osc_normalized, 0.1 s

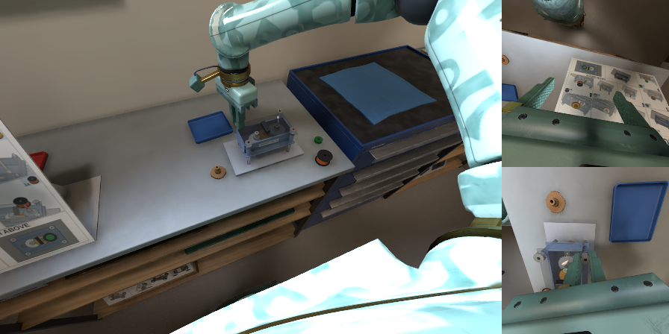R 552 -135 926, 0 0 -100, 97 26 0, 16. L 402 337 1106, 0 -1 -100, 1 100 -1, 110. Base. Head -21 55. Camera 169 -25 1278, 53 -21 -82, -36 -93 0

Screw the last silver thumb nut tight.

[0.000, 0.000, 0.000, 0.000, 0.000, 0.347, 0.44, 0.000, 0.000, 0.000, 0.000, 0.000, 0.000, -1.00, 0.000, 0.000, 0.000, 0.000, 0.000]
